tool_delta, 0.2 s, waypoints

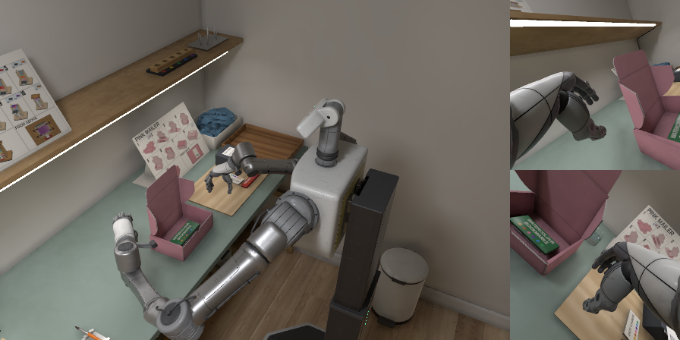R -126 1228 1587, 0 100 0, -97 0 24, 69, tips 12 8 134, 25 93 135, 6 93 136, -11 94 132. L -425 1158 1251, -4 74 67, 44 61 -65, 56, tips 13 -15 134, 24 -87 136, 7 -87 135, -12 -88 131. Base. Camera 2171, 1 58 82, 100 -2 0

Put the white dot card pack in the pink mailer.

R457495500500500481501t500500500i500499500m500499500r500499500 L500500500500500500501t500501500i500500500m500500500r500500500 B500500500
